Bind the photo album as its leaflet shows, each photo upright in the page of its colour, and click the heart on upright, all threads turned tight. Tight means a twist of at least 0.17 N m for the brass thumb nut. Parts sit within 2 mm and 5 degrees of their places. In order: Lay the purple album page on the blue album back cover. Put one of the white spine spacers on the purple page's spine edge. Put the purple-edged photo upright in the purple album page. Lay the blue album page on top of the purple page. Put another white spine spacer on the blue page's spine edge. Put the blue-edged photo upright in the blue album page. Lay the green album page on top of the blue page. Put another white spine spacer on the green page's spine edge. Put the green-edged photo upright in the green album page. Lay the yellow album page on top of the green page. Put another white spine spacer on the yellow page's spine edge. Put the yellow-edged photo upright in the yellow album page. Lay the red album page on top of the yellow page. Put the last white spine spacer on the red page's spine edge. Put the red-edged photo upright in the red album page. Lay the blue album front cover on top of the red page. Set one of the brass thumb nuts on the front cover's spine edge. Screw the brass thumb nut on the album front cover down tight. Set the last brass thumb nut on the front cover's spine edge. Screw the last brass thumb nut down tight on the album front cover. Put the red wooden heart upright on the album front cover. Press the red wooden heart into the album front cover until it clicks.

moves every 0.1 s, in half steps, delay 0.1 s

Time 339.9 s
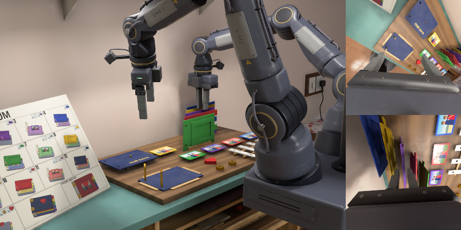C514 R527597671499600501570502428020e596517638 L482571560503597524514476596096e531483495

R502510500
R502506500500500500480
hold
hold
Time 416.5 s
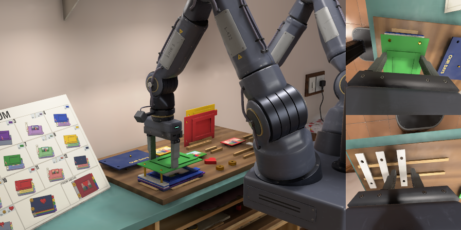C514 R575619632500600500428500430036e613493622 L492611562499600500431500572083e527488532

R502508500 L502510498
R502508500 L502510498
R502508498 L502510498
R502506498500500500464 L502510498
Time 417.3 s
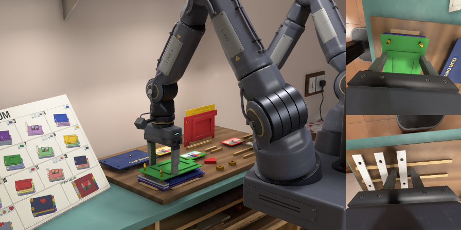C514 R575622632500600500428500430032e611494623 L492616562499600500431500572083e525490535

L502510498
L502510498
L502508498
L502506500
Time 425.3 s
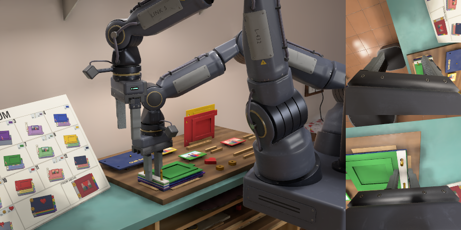C514 R486619554500600501429500430024e555529574 L474575514500600500460500592096e540482487

R505444507498496500540
R515424522500488500540
R527430547500472500540
R541454575500450500540
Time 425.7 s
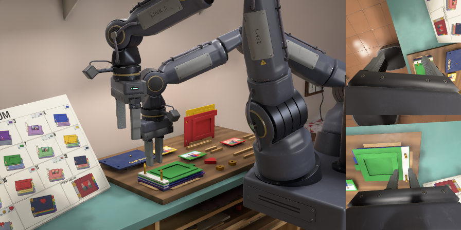C514 R487607557500600500433500426028e558523576 L474575514500600500460500592096e540482487

R549480594500432500533
R551494594500426500500
R549498588500424498500
R546498585500426498500e533486578
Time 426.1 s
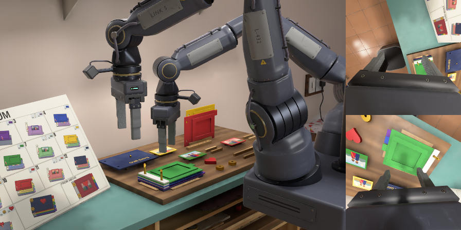C514 R497603576499600500475500403068e565513591 L474575514500600500460500592096e540482487

R546498585500426500500e535490578
R546498585500424500500e541492575
R546498586500424500500e542496571
R547500588500428500500e544498569
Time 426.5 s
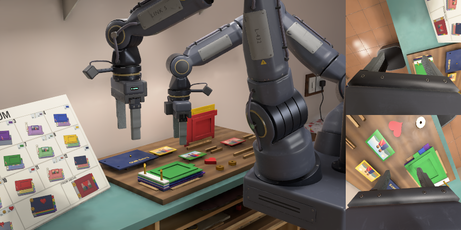C514 R506603593500600500529500404068e574510608 L474575514500600500460500592096e540482487

R546510585502434500500e539502563
R538528569502446500500
R526538545500464500500
R515538524
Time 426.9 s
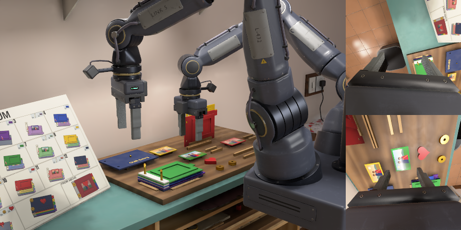C514 R514607610500600500567500426068e582510621 L474575514500600500460500592096e539482487

R507526507500496500500
hold
R502502500
hold
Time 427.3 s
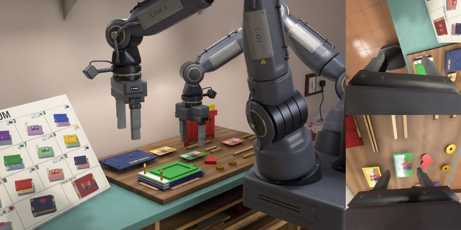C514 R515612611500600500570500428068e581513623 L474575514500600500460500592096e539482487

hold
R504516499
R504534499
R504540499
R502532502
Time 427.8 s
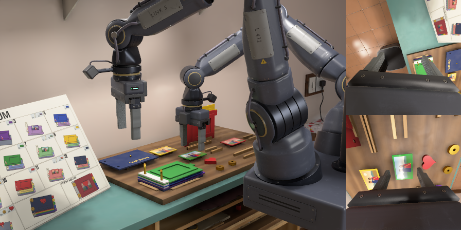C514 R515617611500600500570500428068e580515623 L474575514500600500460500592096e539482487

R502524502
R504516499
R504510499
R502504500500500500460
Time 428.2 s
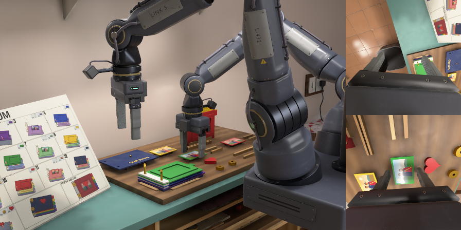C514 R515622611500600500570500428068e578517624 L474575514500600500460500592096e539482487

R502500500500500500460
R502498500500500500460
hold
R502498500500500502460
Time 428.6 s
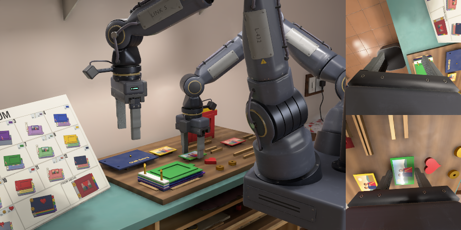C514 R515622611500600500570500428055e578518624 L474575514500600500460500592096e539482487

R502500500500500502490
R502500500500500500490
R504500499500500500490
hold
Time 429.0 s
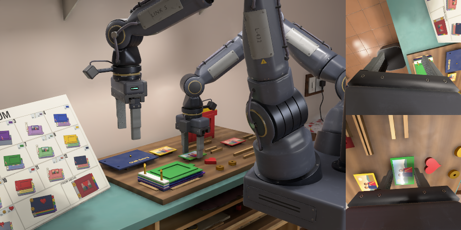C514 R515622611500600500570500428054e578518624 L474575514500600500460500592096e539482487

hold
hold
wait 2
R502478498
R499456490500500500500
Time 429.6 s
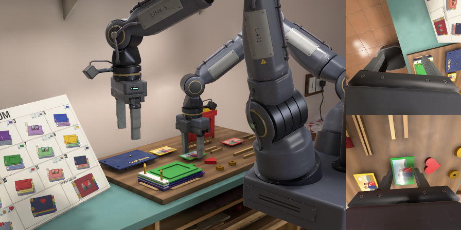C514 R515622611500600500570500428054e578518624 L474575514500600500460500592096e539482487

R491438467502500498500
R482440440503500495500
R471458405505498495500
R464486386505498495500
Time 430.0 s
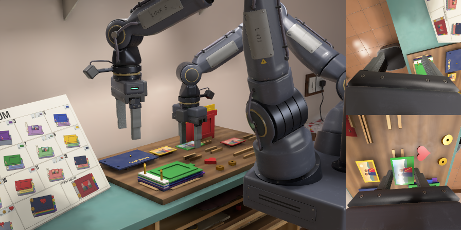C514 R512610603502600502570500428054e578513619 L474575514500600500460500592096e539482487

R463502378505500495500
R464508388503500495500
R473516409504500497500
R481524432
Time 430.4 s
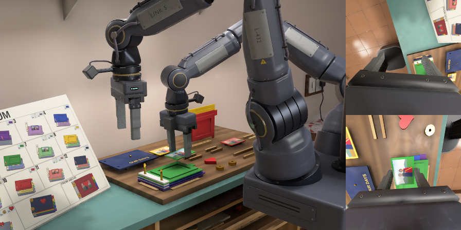C514 R504611579506600505570500429054e567516603 L474575514500600500460500592096e539482487

R488522457502500500500
R492516473
R498508486
hold
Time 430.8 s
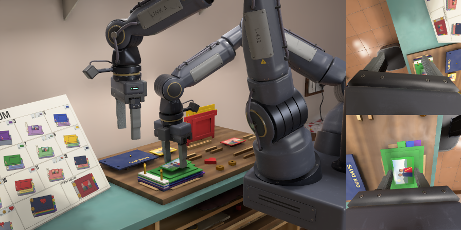C514 R501615570506600507570500429054e561520595 L474575514500600500460500592096e539482487

hold
hold
R502502500
R500506498
R500508498
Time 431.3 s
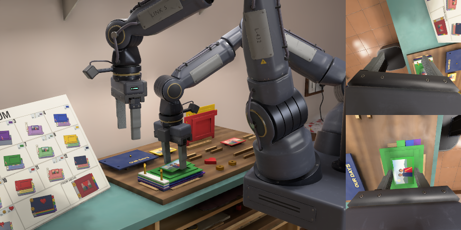C514 R501616570506600506570500429054e561521595 L474575514500600500460500592096e539482487

R500506498
R500504498
R500504498
R502502498
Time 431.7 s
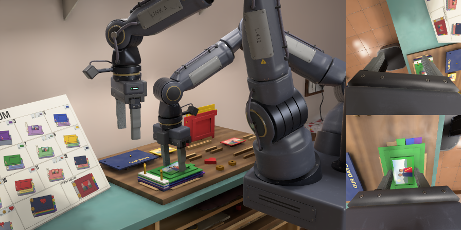C514 R500618569506600506570500429054e560522594 L474575514500600500460500592096e539482487

R502500498500500500510
R502500500500500500509
hold
hold
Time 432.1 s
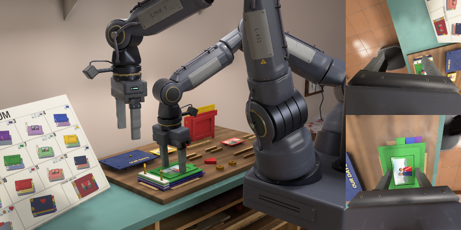C514 R500618569506600506570500429064e560523594 L474575514500600500460500592096e539482487

R504500499
hold
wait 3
R509478505
R514456510e516478516
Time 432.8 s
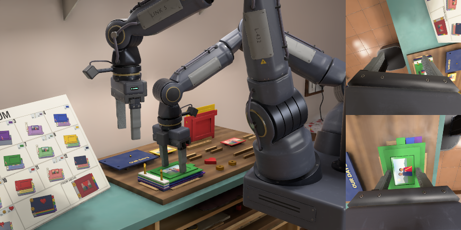C514 R500618569506600506570500429063e560523594 L474575514500600500460500592096e539482487

R517428520
R522412531498500500460
R526408555498500502460
R529418581498500502460
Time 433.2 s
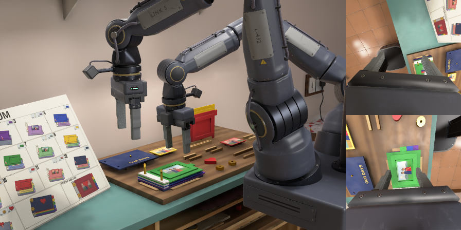C514 R504602574506600506570500429063e566515598 L474575514500600500460500592096e540482487

R529440605
R524464618498500500460
R524480628498502502500
R524486630
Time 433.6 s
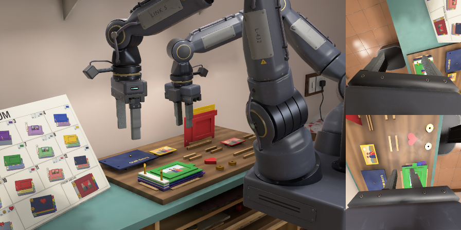C514 R509592596504600504570500429025e577507610 L474575514500600500460500592096e539482487

R524488630498500502500
R521488626499500504500
R522488628499500504500
R522486628
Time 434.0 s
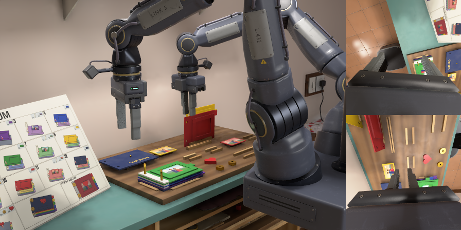C514 R513589624502600503570501428021e586507621 L474575514500600500460500592096e539482487

R521488626498500502500
R522488630499500504500
R522488628
R522488628500500502500
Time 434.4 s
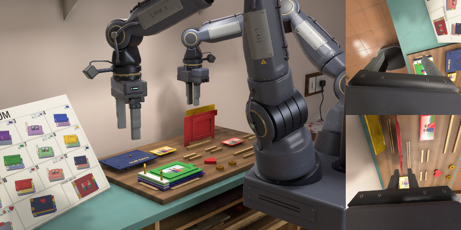C514 R518587651500600501570501429021e592510630 L474575514500600500460500592096e539482487

R523490624500500502500
R524496618
R529510595
R532526570
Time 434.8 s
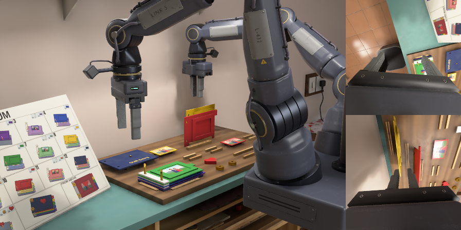C514 R522585676499600501570501429021e592519637 L474575514500600500460500592096e540482487

R530528542e513526524
R521522523e512516516
R512512511
hold
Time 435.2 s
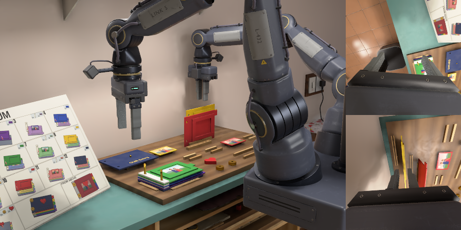C514 R528591684499600501570501429021e594524642 L474574514500600500460500592096e540482486

hold
hold
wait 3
R504498497
hold
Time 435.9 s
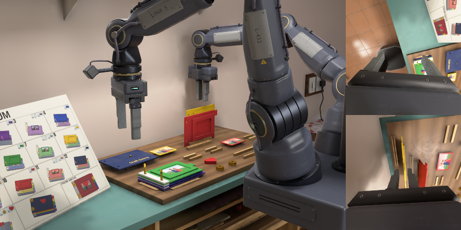C514 R528591684499600501570502429021e594524642 L474575514500600500460500592096e540482487

hold
hold
R502514498
R504530499
R506534499
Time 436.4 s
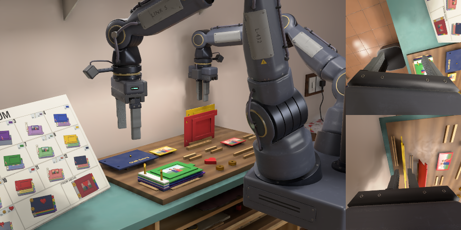C514 R528592684499600501570502429021e595524642 L474575514500600500460500592096e540482487

R504528499
R502520498
R502514500
R502508500
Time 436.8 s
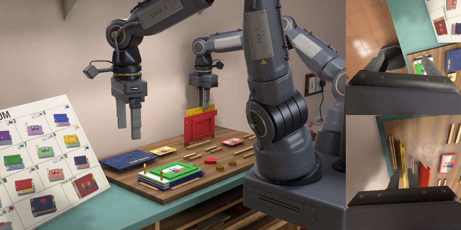C514 R528598684499600501570502428021e595526643 L474575514500600500460500592096e540482487

R502504498500500500479
R502500498
hold
hold
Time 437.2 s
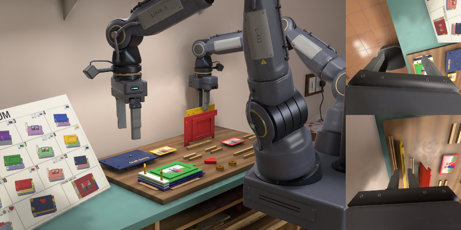C514 R528600684499600501570502428021e595526643 L474575514500600500460500592096e540482487

hold
hold
hold
hold
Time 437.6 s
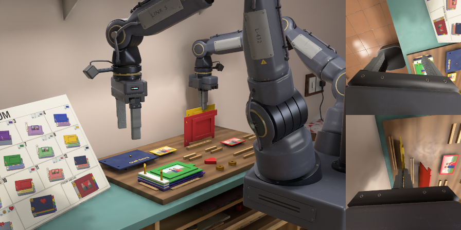C514 R528600684499600501570502428002e595526643 L474575514500600500460500592096e540482487

R501476496
R501450494
R500420488
R502400486
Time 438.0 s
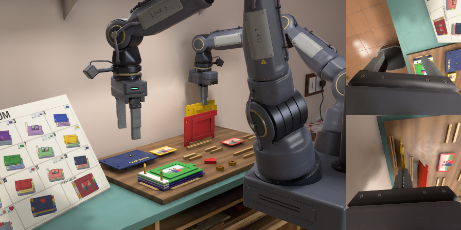C514 R528593683499600501570502429002e595524642 L474575514500600500460500592096e540482487

R502380482
R504378469496502501500
R513400434483510494500
R524438396466520489500
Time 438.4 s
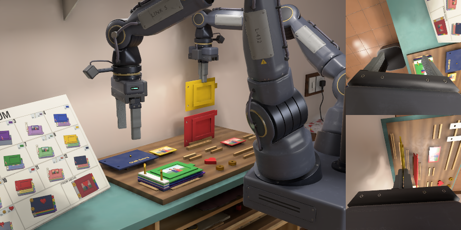C514 R528569678499600499569500427002e595516637 L474575514500600500460500592096e540482487

R529478377457526484500
R529498373451528484500 L503498504
R521514374449528483500 L507498521502504500500
R512518379449528483500 L512498543504508501500
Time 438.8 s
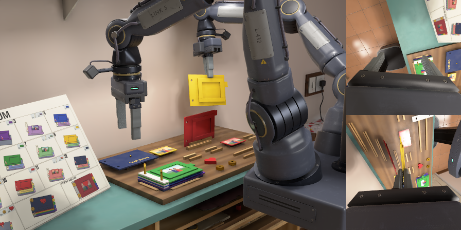C514 R533565653506595469554471421002e599511635 L474575515500600500460500592096e539482487

R498524383449528483500e505524522 L518498570506514501500
R489528389449528485500 L523496592508520501500
R479534394449528483500 L526496614512526502500
R469540395449530483500 L529496625514532502500
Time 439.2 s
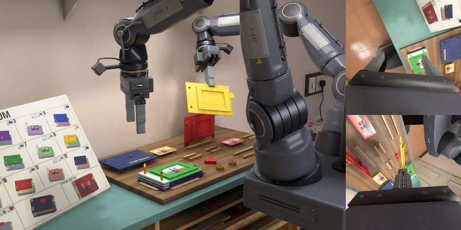C514 R531570629507577437534439428002e601514639 L478574531500600505471495596096e538482489

R458542399451530484500 L534500627516534502500
R452546400451530484500 L540504626516534502500
R450548398451528484500 L550512616516534502500e493498551
R448548398453528484500 L559520607514532502500
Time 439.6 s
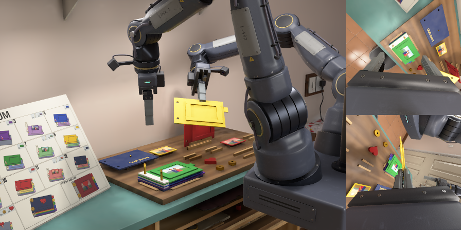C514 R522579609499551414512415450002e596524643 L485575558501599515495485599096e535481498

R453542410462524487500 L560524583512524502500
R461534425470518490500 L555524559510518503500
R472526443479514493500 L544518538506512501500
R483518464487510496500 L528512524504506499500
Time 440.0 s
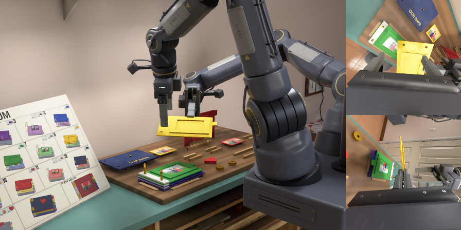C514 R512587591490528405499404472002e590536645 L496580574502597523512477597096e535481506

R493510481 L516506514
L506500503502502500500
hold
R502500500 L502498498
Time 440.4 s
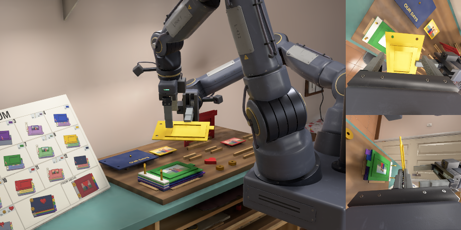C514 R511588588487524404497403476002e589539645 L499581576503597524514476596096e535481508

hold
hold
hold
R502500500
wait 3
L503516504
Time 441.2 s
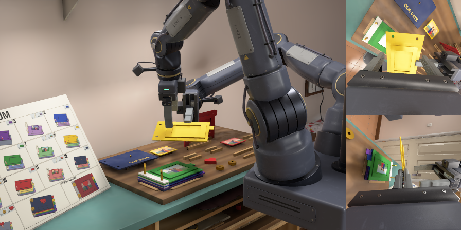C514 R511589588487525404497403476002e589540645 L499581576504597524514476596096e534481508

L501532510
L502538512502500500500
L501532508
R502498498 L503524506
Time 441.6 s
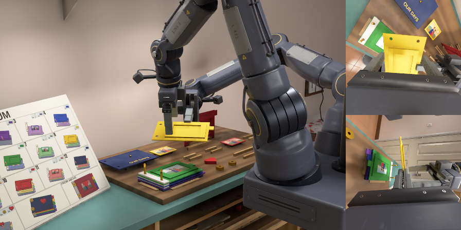C514 R511589588487525404497403476002e589540645 L499588578504597524514475596096e533482513

L503516504
L502510502
L502506500500500502460
L504502499500500500460
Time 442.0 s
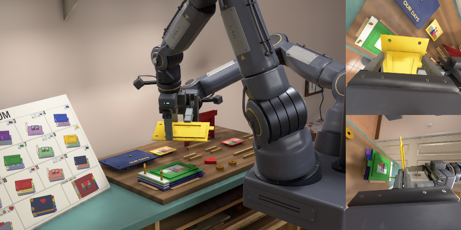C514 R511589588487525404497403476002e589540645 L499591579504597525514475596096e531483516

R502498500498500500500 L504500499500500500460
hold
L502498500500500500460
L502498500500500500490
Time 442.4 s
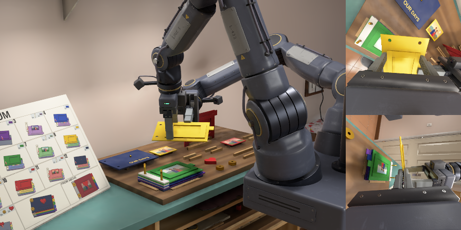C514 R511589588487524404497403476002e589540645 L499591579504597524514475596083e531483516

R502498498 L502498498500500500490
L502500500500500500490
hold
L502498500
hold
hold
hold
R502498498500500500518
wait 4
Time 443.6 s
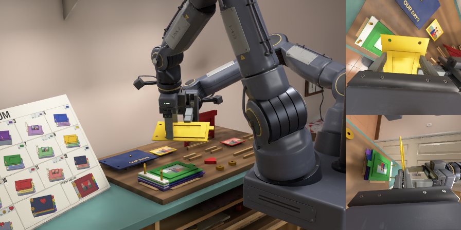C514 R511589588487524404496403476006e589540645 L499591579504597524514475596083e531483516

hold
R504496512
R506492531
R522486554506502497500
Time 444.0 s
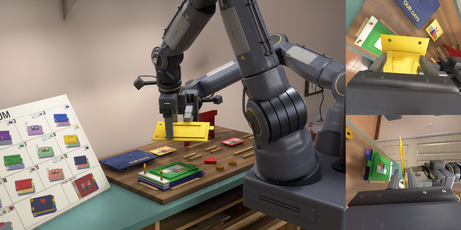C514 R511589589487524404497403476020e589540645 L499591579504597524514475596083e531483516

R542480571513508490500
R573478577522516481516 L501502494500494500500
R602484569532522471500 L500510488498484498500
R621494560544524466500 L497516480494472497500
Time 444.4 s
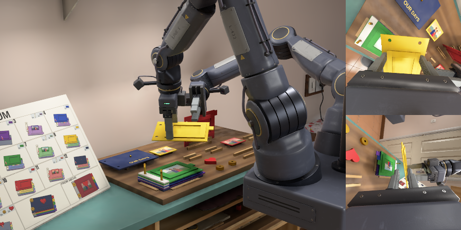C514 R519585602483533407488406469020e599531648 L499592579503597524513475596083e531483516

R628502561551528463500 L494522475491460493500e506500527
R630512567555530462500 L494528471489450491500
R629522571562528463500 L494530469485442492500
R627534575566526465500 L493532467483438494500
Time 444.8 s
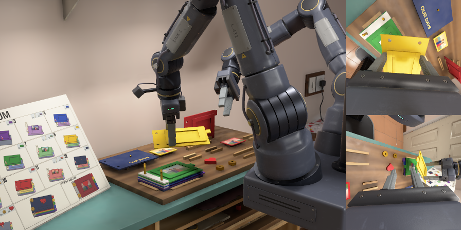C514 R544586615479566428457428446036e620505639 L498596574502598519486481597083e532483520

R624540580570524466500 L493530467481438497500
R620550580569520470500 L493528467481444497500
R611556575563514473500 L494524473484456498500
R589564562554510478500 L495520478488466500500e508512543
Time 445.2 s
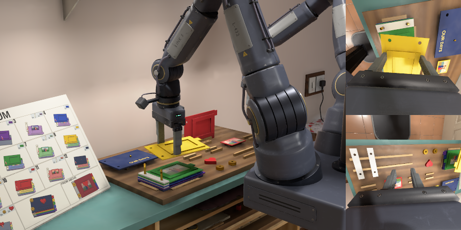C514 R570594631489595470434470431036e632490622 L496603568499600507445494584083e534484530

R558570540540504484500 L496514482492476499500e506510531
R531566520523502491500 L498508488496486499500
R511552507512500496500 L499504492
R504532501
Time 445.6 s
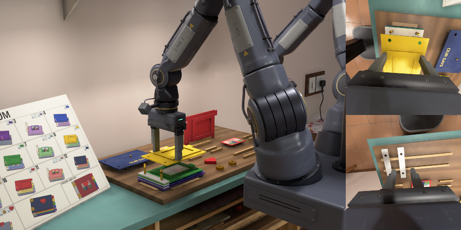C514 R584608641499600498428498430036e630489620 L495606564499600500431500572083e535486536

hold
L502498500
hold
hold
